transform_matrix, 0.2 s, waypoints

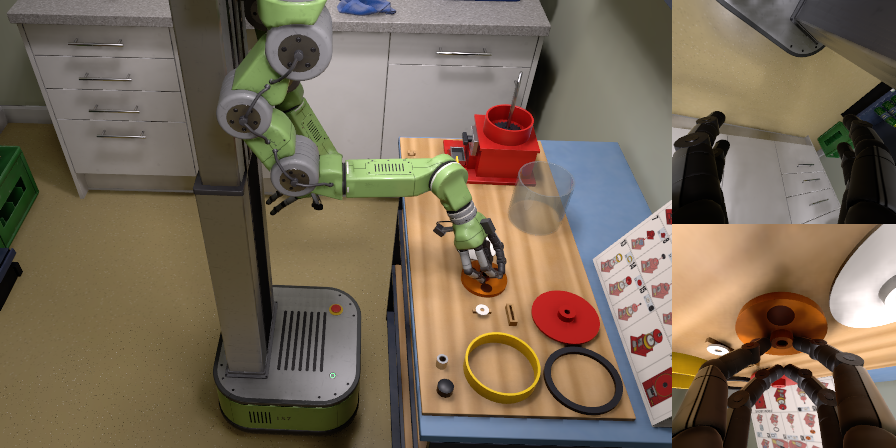R 494 -252 897, 50 -28 -82, 48 88 0, 23, tips 18 -21 147, 18 17 146, -18 6 148, -18 -7 147. L -2 257 612, -44 24 -87, -80 -55 25, 126, tips 18 74 147, 18 -74 147, -18 -74 147, -18 74 147. Base. Camera 176 -1187 1939, -2 71 -70, 100 4 1
right matrix: -0.720 0.481 0.501 0.494 0.392 0.877 -0.278 -0.252 -0.573 -0.003 -0.820 0.897; gripper: 0.023; thumb: 0.018 -0.021 0.147; index: 0.018 0.017 0.146; middle: -0.018 0.006 0.148; ring: -0.018 -0.007 0.147
left matrix: 0.415 -0.799 -0.436 -0.002 -0.802 -0.547 0.240 0.257 -0.431 0.250 -0.867 0.612; gripper: 0.126; thumb: 0.018 0.074 0.147; index: 0.018 -0.074 0.147; middle: -0.018 -0.074 0.147; ring: -0.018 0.074 0.147
base: 0.000 0.000 0.000

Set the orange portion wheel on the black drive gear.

right matrix: -0.721 0.481 0.499 0.494 0.392 0.877 -0.279 -0.252 -0.571 -0.005 -0.821 0.895; gripper: 0.004; thumb: 0.018 -0.008 0.143; index: 0.018 0.000 0.140; middle: -0.018 -0.010 0.138; ring: -0.018 0.009 0.139
left matrix: 0.414 -0.798 -0.437 -0.002 -0.801 -0.548 0.241 0.257 -0.432 0.251 -0.866 0.612
